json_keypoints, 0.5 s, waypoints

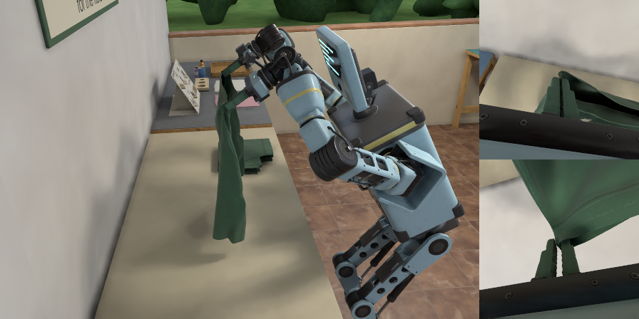R 593 -167 1345, 82 0 -57, -1 100 0, 9. L 588 182 1344, 82 1 -57, 1 -100 0, 2. Base. Camera 599 1358 1764, -3 -89 -46, -100 5 -3
{"right": {"points": [494.8, -167.1, 1413.4, 593.3, -181.1, 1344.8, 593.2, -152.2, 1344.7]}, "left": {"points": [489.2, 181.4, 1412.0, 587.8, 171.5, 1343.5, 587.7, 193.4, 1343.6]}, "base": [0.0, 0.0, 0.000]}

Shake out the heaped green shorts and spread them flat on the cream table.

{"right": {"points": [494.4, -167.1, 1413.6, 593.0, -179.7, 1345.2, 592.9, -153.7, 1345.1]}, "left": {"points": [488.8, 181.4, 1412.2, 587.6, 172.5, 1343.9, 587.4, 192.5, 1344.0]}}
